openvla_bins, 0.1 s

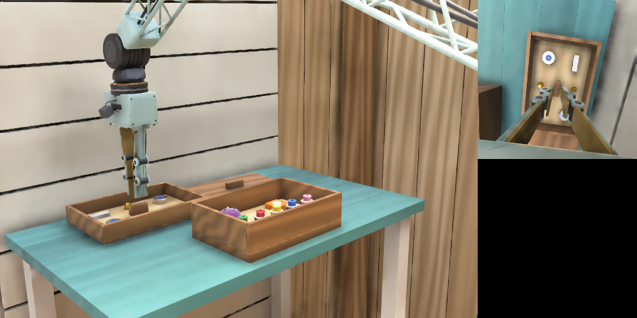R -258 70 1382, 3 97 25, -66 -17 73, 22. Base. Camera 484, -2 -97 -24

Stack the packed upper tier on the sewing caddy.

128 128 128 128 128 128 45 128 128 128
